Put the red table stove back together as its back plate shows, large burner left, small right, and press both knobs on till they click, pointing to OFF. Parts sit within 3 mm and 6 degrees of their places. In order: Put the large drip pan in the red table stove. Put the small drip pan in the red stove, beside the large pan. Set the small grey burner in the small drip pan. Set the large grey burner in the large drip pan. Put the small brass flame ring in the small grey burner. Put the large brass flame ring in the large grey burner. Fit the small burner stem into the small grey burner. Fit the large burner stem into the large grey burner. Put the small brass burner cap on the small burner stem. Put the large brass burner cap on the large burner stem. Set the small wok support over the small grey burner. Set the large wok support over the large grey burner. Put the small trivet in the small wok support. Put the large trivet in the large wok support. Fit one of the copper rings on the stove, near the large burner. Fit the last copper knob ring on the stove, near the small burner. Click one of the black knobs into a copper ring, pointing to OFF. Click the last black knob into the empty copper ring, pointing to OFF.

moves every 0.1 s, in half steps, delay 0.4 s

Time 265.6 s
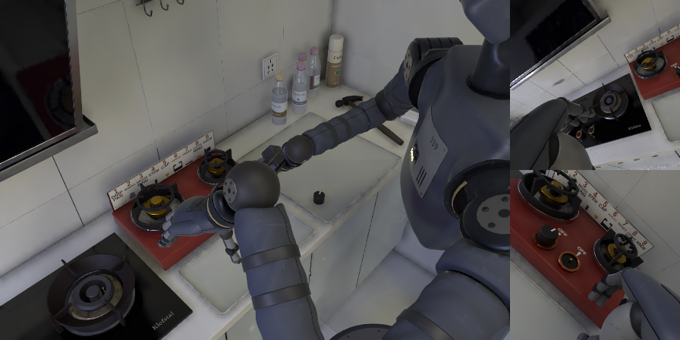C543 R504733482499600500420499560045t515517625i524577625m507577625r490540566l479539559e592677509 L477651369500600500588500452096t515512623i521394624m504394625r487393622l472396602e521641289

R582520524500536500500
R580520523500536500500
R580522523501534498500
R576526522501532498500
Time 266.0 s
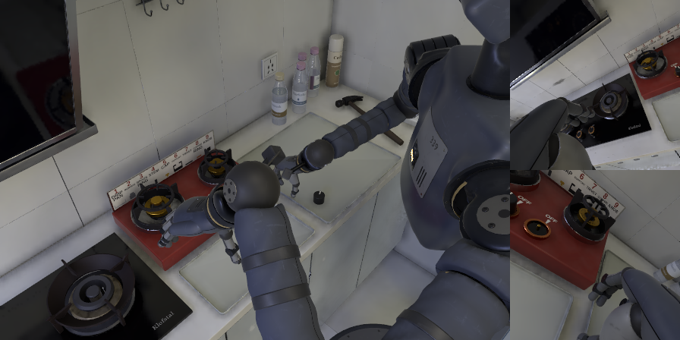C543 R521737487499600500439500579045t515517625i524577625m507577625r490540566l479539559e605676509 L477651368500600500588500452096t515512623i521394624m504394625r487393622l472396602e521641289

R558530516498526499500
R537528510500518500500e519500492
R518518506e507500498
hold
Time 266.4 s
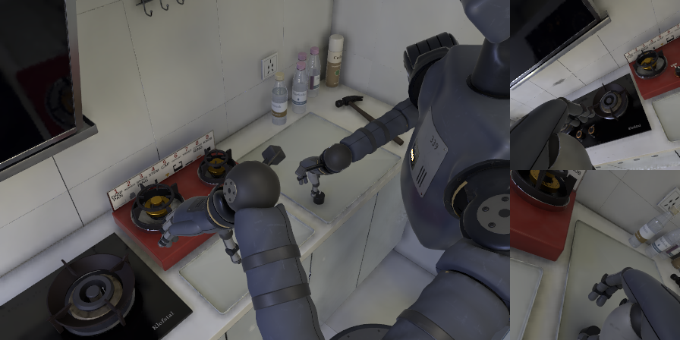C543 R539741492499600500461500592045t515517625i524577625m507577625r490540566l479539559e617674507 L477651369500600500588500452096t515512623i521394624m504394625r487393622l472396602e521641289

hold
R498500499
hold
hold
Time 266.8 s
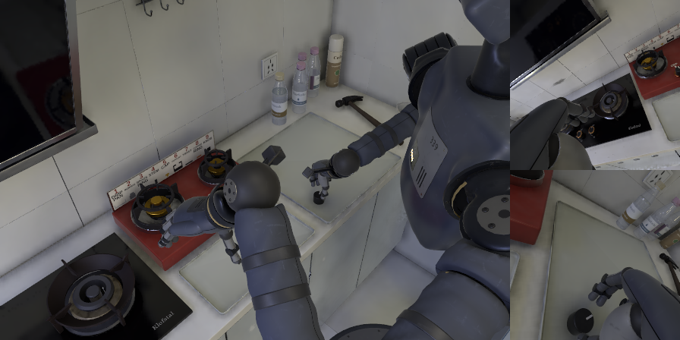C543 R546746495499600500471500596045t515517625i524577625m507577625r490540566l479539559e623673504 L477651368500600500588500452096t515512623i521394624m504394625r487393622l472396602e521641289

R503508500500500497500
R504516498
R504522498
R503524500
R502524501
R500518500
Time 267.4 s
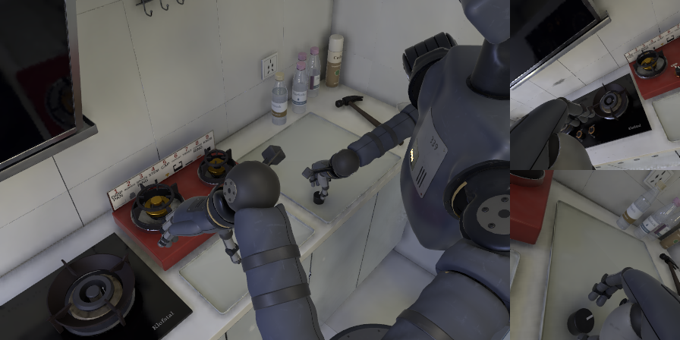C543 R546746495500600500471500596045t515517625i524577625m507577625r490540566l479539559e622673504 L477651368499600500588500452096t515512623i521394624m504394625r487393622l472396602e521641289

R500510500
hold
hold
hold
